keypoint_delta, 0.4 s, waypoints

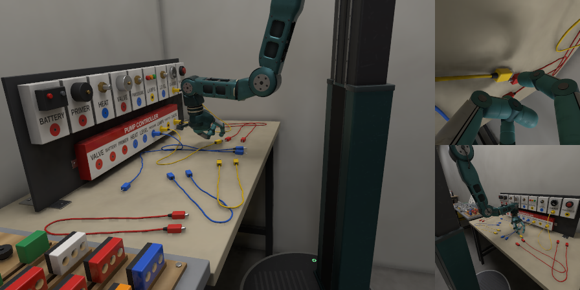R -26 335 1187, 43 71 56, 43 -71 56, 33, tips 0 27 114, 21 12 152, -20 12 152. Base. Camera 372, -1 30 95, 100 5 0

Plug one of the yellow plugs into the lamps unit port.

R501527500501497503497504498t500500499i500500500m499500500 B500500500
